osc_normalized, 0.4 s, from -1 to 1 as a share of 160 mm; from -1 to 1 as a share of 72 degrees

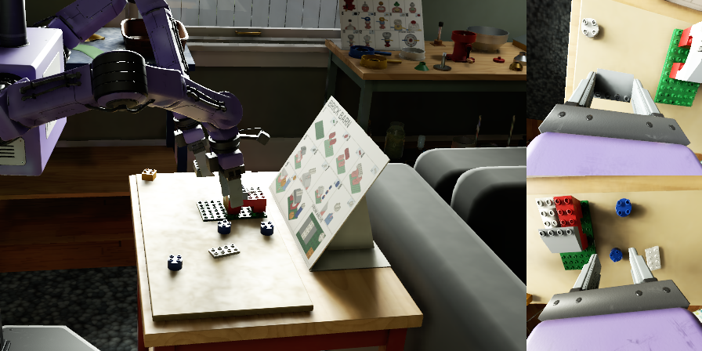R 541 -103 105, 17 4 -99, 29 -96 1, 52. L 480 144 70, 33 5 -94, 15 -99 0, 63. Base. Camera 444 -1608 837, 10 91 -41, 99 -8 7

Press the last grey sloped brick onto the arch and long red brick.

[-0.070, -0.434, -0.195, 0.035, -0.090, 0.065, -0.10, 0.408, -0.432, 0.186, 0.002, 0.000, 0.005, -0.06, 0.000, 0.000, 0.000]
